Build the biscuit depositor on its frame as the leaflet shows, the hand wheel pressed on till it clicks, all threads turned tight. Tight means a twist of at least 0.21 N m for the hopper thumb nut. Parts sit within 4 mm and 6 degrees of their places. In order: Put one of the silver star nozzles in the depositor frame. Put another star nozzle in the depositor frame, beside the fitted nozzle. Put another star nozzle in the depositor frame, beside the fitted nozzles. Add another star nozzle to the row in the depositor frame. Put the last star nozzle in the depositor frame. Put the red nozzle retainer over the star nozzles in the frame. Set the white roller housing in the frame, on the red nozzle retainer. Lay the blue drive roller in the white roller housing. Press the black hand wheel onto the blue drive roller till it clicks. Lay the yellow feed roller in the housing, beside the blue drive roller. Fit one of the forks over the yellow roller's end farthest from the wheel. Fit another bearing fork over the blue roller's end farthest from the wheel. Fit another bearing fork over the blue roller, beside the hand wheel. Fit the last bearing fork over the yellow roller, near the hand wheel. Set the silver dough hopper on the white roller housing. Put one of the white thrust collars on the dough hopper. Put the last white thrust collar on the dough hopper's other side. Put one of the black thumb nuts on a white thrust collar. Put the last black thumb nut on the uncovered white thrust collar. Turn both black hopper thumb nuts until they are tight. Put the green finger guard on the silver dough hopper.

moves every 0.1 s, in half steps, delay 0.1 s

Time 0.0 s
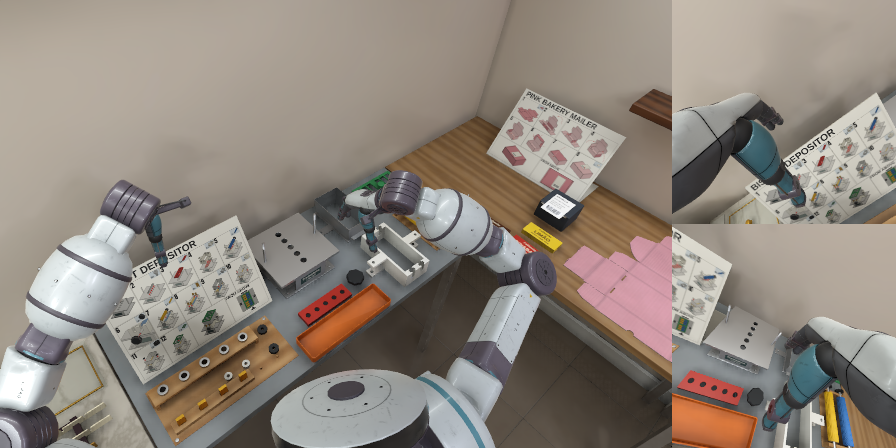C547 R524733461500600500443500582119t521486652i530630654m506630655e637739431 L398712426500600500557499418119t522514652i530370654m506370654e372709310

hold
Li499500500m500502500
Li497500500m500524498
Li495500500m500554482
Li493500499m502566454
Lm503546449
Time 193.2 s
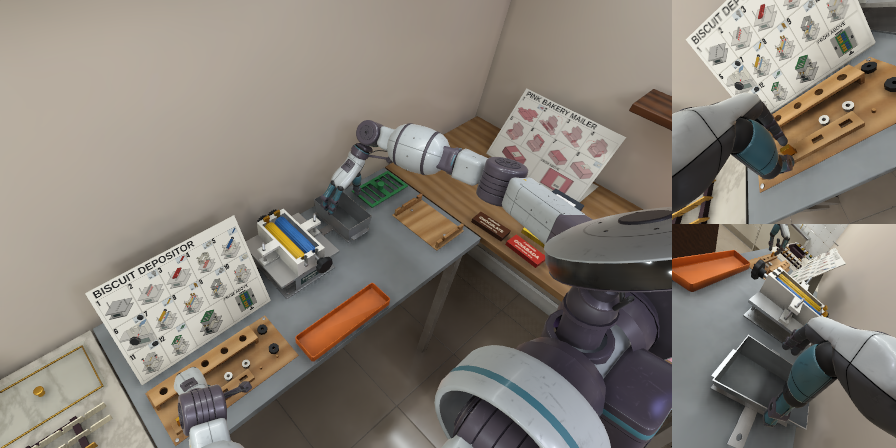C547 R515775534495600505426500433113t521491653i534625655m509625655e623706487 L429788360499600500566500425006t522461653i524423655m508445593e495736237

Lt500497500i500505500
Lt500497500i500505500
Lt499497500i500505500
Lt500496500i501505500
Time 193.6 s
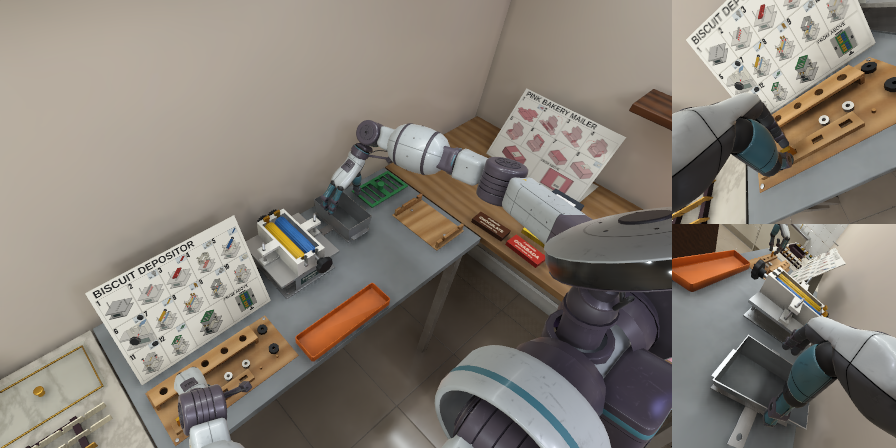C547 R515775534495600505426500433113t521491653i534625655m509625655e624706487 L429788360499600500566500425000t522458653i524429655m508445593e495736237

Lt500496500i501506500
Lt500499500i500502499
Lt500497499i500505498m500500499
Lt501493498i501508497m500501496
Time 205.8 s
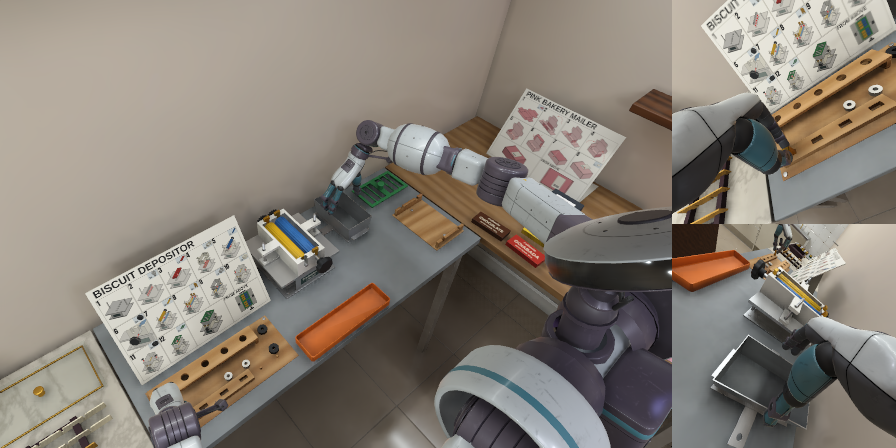C547 R515775534495600505426500433113t521491653i534625655m509625655e624706487 L418788350499600500566501425000t522455653i525431655m509446590e495732233

L500496500i501508498m500500496
L502474502m500500496
L505450505m500500496
L515430522
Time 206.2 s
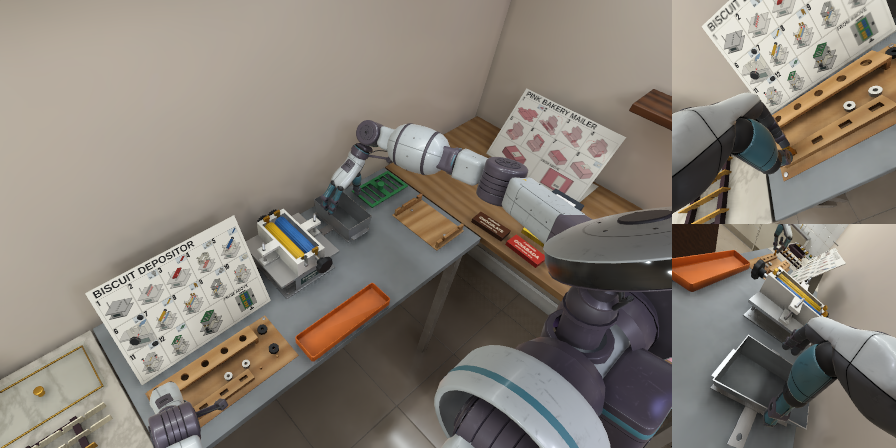C547 R515775534495600505426500433113t521491653i534625655m509625655e624706487 L418785351499600500566501425000t521454653i525431655m509446584e494730233

L530426540m500500496
L545440563
L555458577
L560472585m500499498
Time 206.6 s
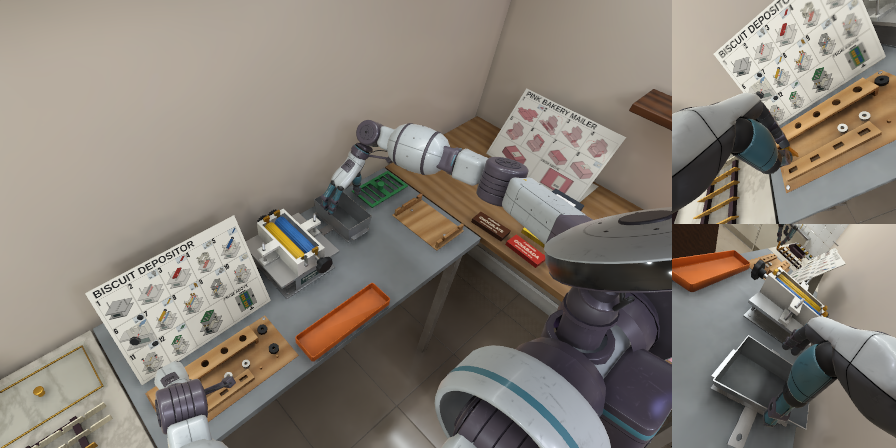C547 R515775534495600505426500433113t521491653i534625655m509625655e624706487 L424772359499600500566501425000t521454653i525431655m509445580e490729236

L560476585e481542565
L562478584
L564480586
L562478586
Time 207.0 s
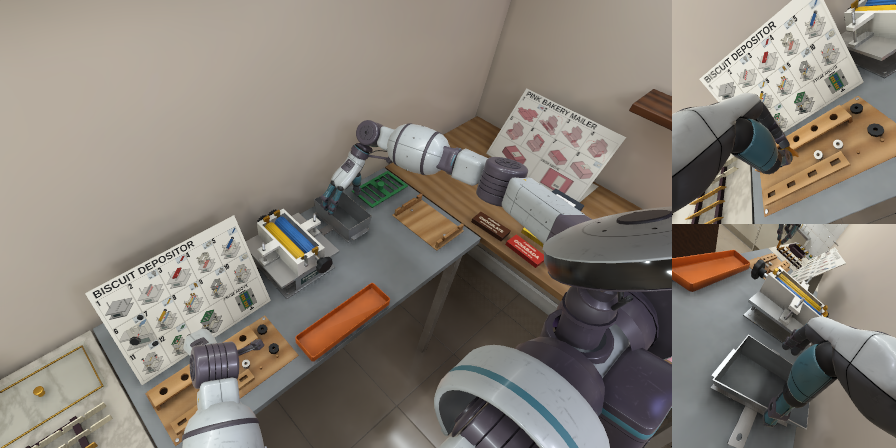C547 R515775534495600505426500433113t521491653i534625655m509625655e624706487 L437767376499600500566500425000t521454653i525431655m509444579e486737249

L562478586
L562478584
L562478584
L562480584
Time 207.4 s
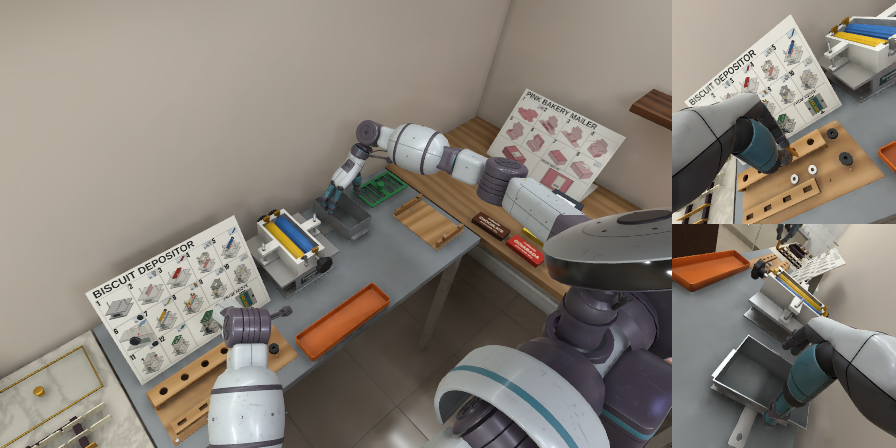C547 R515775534495600505426500433113t521491653i534625655m509625655e624706487 L451762395499600500566501425000t521454653i525431655m509444579e483745267

L562480584
L562478584
L562478584
L562480586498500500500
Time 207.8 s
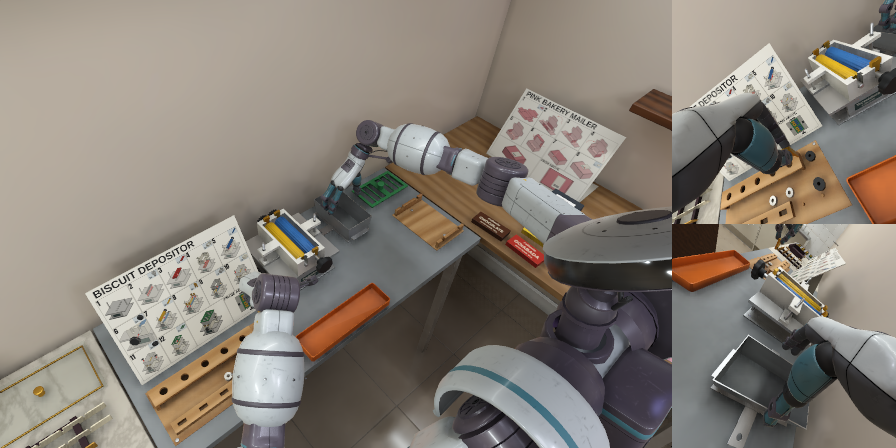C547 R515775534495600505426500433113t521491653i534625655m509625655e624706487 L466757415499600500566501425000t521454653i525431655m509444579e482753295

L562480586
L560478587500500500500
L558480587502498500500
L555482589
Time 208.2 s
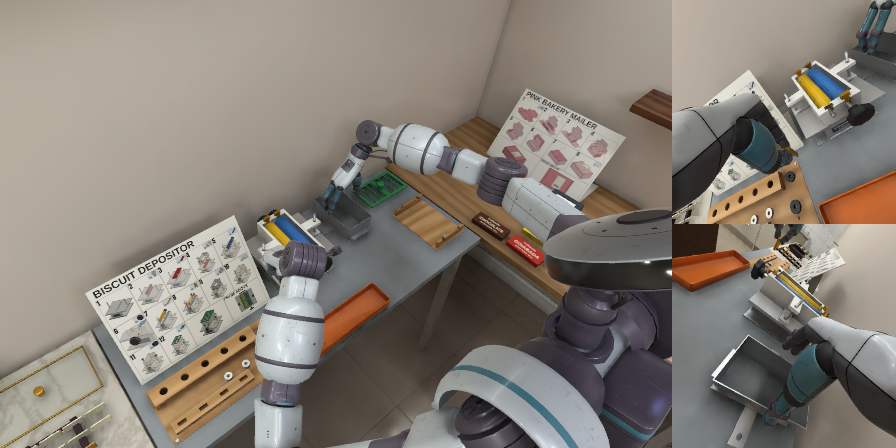C547 R515775534495600505426500433113t521491653i534625655m509625655e624706487 L477754431499600499566500425000t521454653i525431655m509444579e484755312

L547484593502496502500t503492498
L531488595503492504500
L519496592505490505500
L509508567505492503500e515492550
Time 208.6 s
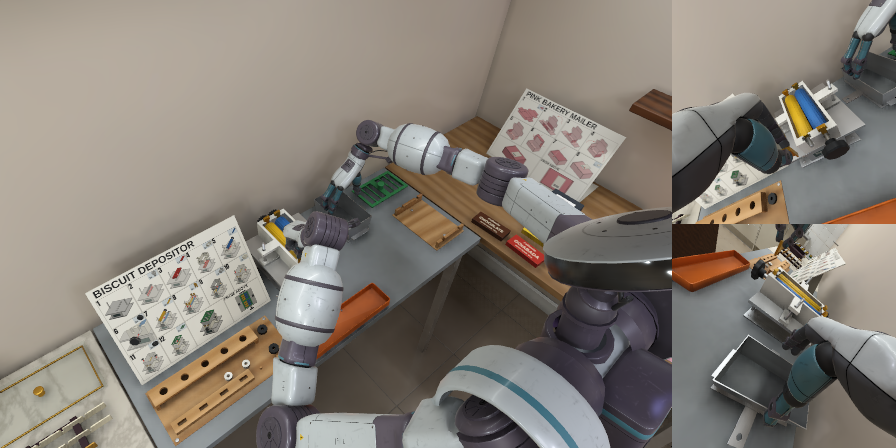C547 R515775534495600505426500433113t521491653i534625655m509625655e624706487 L487750451498600500569501428000t522454653i525431655m509444579e489755335

L503520536505496503500
L498514512
hold
hold
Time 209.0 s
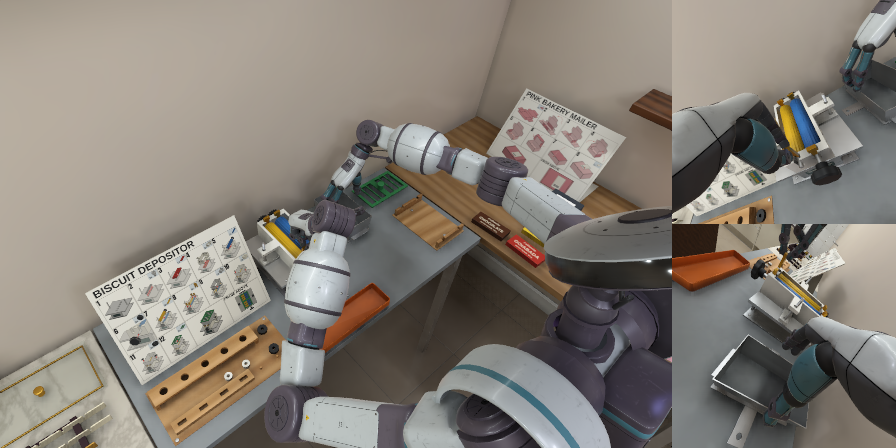C547 R515775534495600505426500433113t521491653i534625655m509625655e623706487 L488753461496600502572504430000t522454653i525431655m509444579e491754342

hold
L496506503499498496500
L493510505497498492500
L494510503497498492500
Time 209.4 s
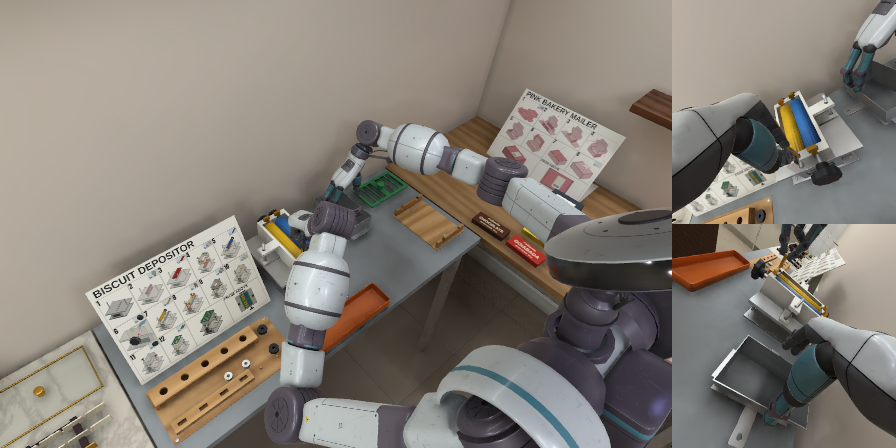C547 R515775534495600505426500433113t521491653i534625655m509625655e624706487 L488753461497600503572504431000t522454653i525431655m509444579e492754342

L498506500
L500506500
L500506500
L500508500
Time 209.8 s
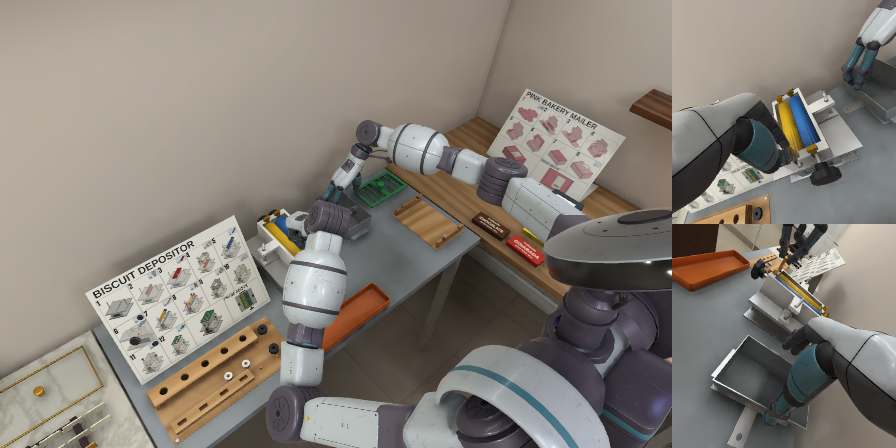C547 R515775534495600505426500433113t521491653i534625655m509625655e624706487 L487755462500600501573500431000t522454653i525431655m509444579e492755343

L500508500
hold
hold
hold
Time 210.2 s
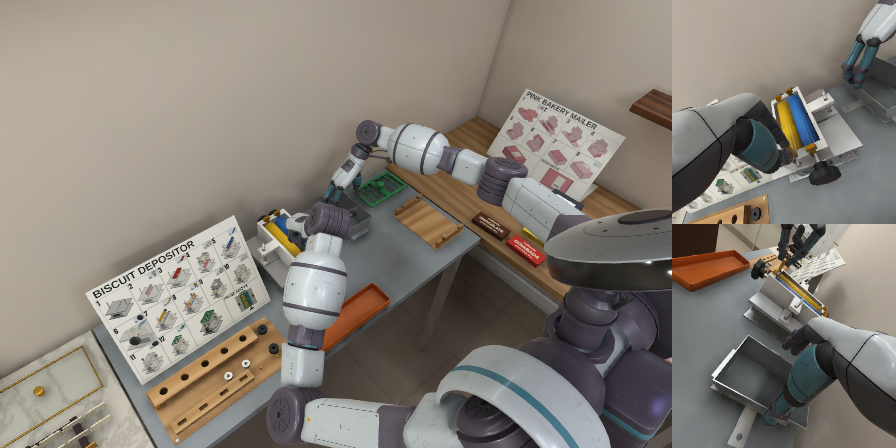C547 R515775534495600505426500433113t521491653i534625655m509625655e624706487 L487756462500600501573501431000t522454653i525431655m509444579e492755342

L500512500
L500524500
L500528498
L500522500
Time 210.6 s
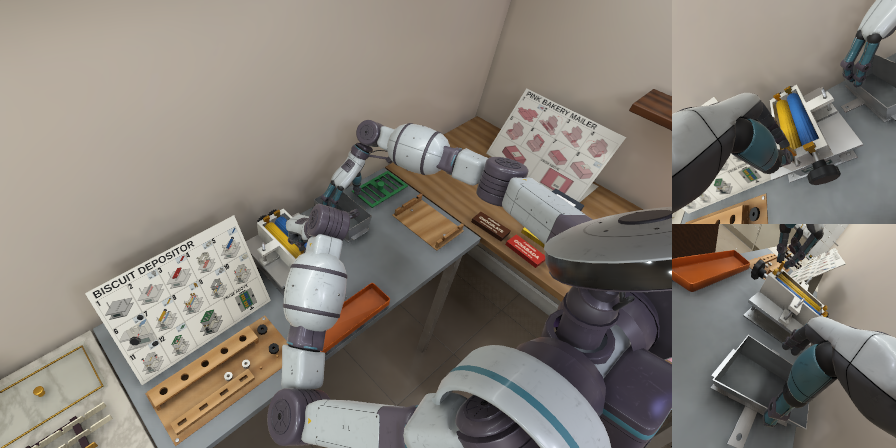C547 R515775534495600505426500433113t521491653i534625655m509625655e624706487 L487759462500600501573500431000t522454653i525431655m509444579e493756341

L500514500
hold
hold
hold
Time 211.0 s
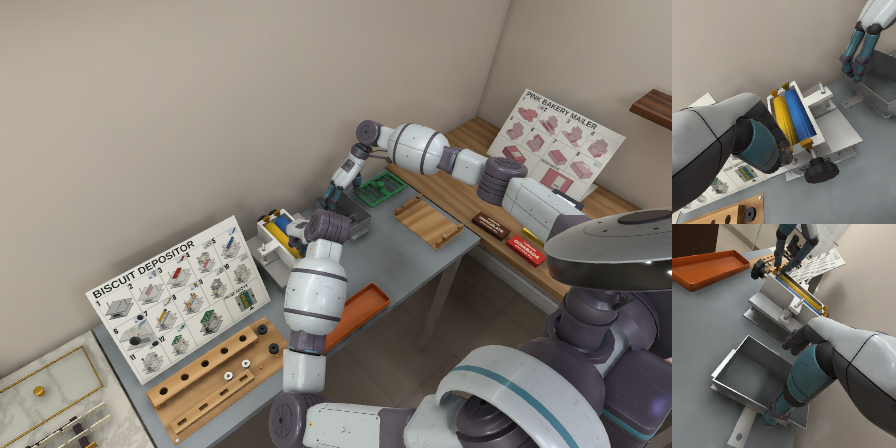C547 R515775534495600505426500433113t521491653i534625655m509625655e624706487 L487762462500600501573501431000t522454653i525431655m509444579e494757340

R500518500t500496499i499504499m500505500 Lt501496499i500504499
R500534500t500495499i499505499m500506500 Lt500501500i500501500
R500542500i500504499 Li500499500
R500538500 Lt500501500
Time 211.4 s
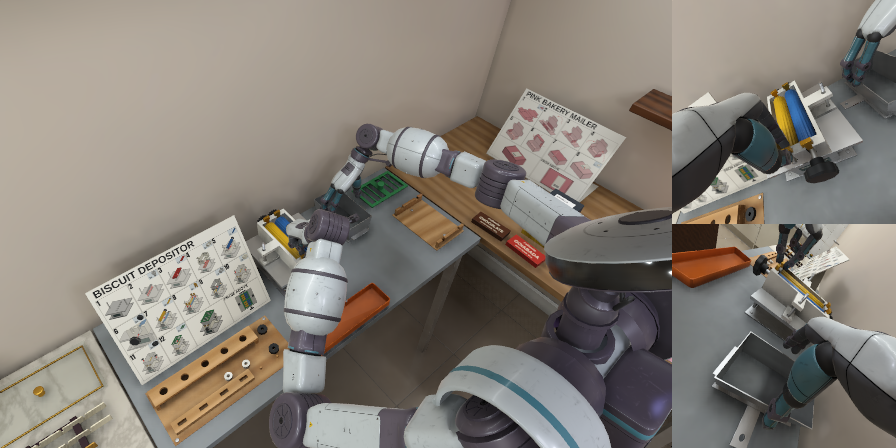C547 R515780534495600505426500433119t521487652i533630654m509630655e623708486 L487762462500600501573501431000t522455653i524430655m509444578e494757340

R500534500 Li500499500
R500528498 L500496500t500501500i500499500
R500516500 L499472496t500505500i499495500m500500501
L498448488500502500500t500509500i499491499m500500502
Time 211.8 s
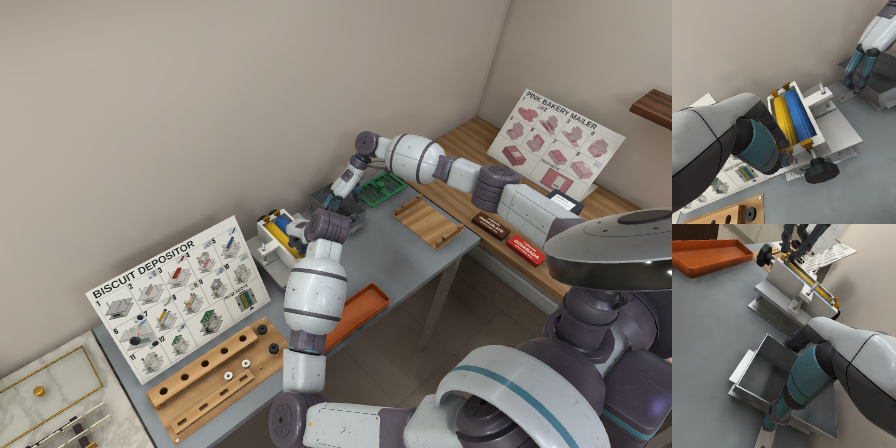C547 R515786534495600505426500433119t521486652i534628654m509630655e620711485 L487761462500600501573501431000t522457653i524428655m509444579e494757340

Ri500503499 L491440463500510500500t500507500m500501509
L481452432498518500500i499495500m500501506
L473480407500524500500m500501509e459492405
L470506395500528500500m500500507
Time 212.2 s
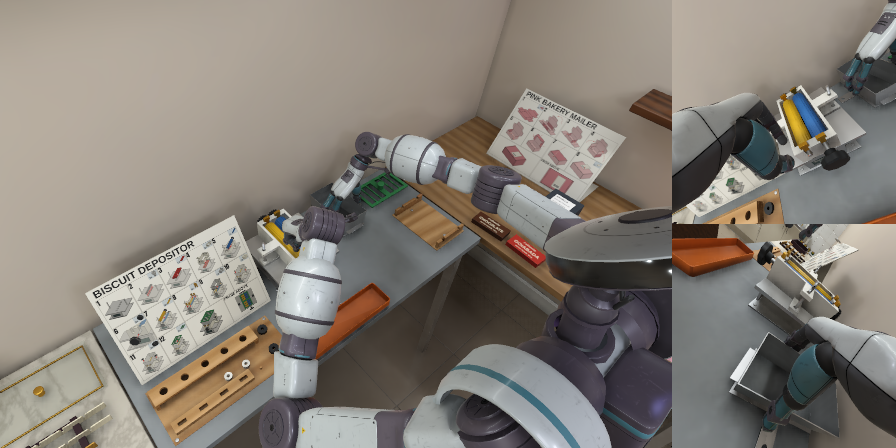C547 R515787534495600505426500433119t521486652i534631653m509630655e620711485 L484750449499600501564501423011t522464653i523419655m509446587e487754330

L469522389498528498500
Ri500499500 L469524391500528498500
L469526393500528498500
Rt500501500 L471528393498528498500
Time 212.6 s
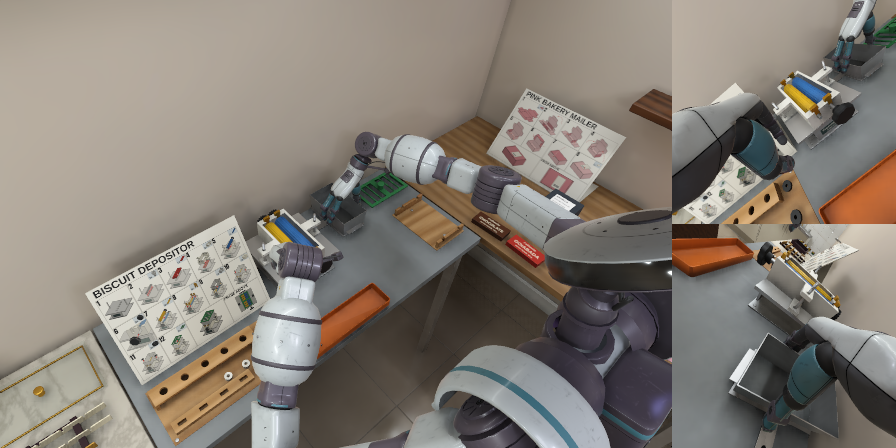C547 R515787534495600505426500433119t521485652i534628654m509630655e620711485 L477755426499600501547501412011t522464653i523419655m509446592e482753300

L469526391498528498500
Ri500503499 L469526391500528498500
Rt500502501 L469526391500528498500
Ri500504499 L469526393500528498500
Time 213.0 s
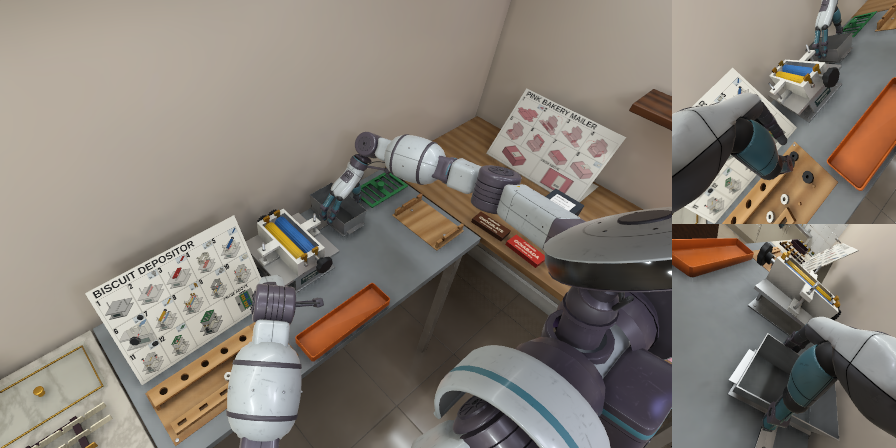C547 R515787534495600505426500433119t521486651i533628654m509630655e620711485 L472760406499600501530501405011t522464653i523419655m509446592e481747278

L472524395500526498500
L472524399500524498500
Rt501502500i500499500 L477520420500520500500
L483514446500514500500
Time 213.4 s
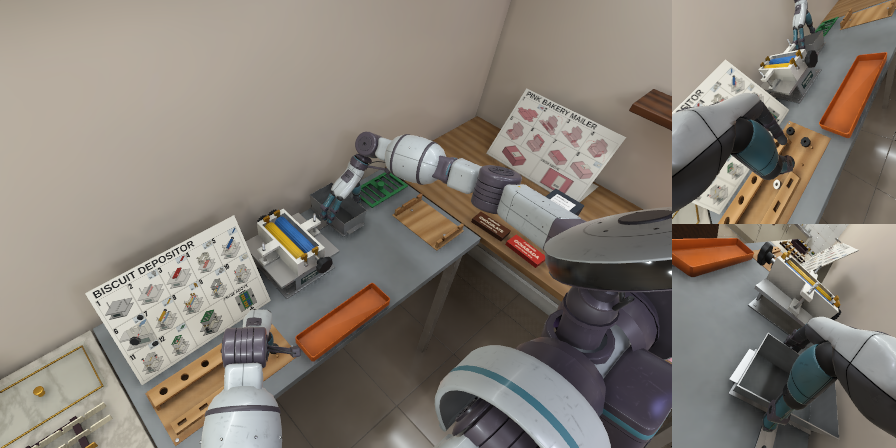C547 R515786534495600505426500433119t521486652i534630653m509630655e620711485 L466765382499600501510501401011t522464653i523419655m509446592e483729246

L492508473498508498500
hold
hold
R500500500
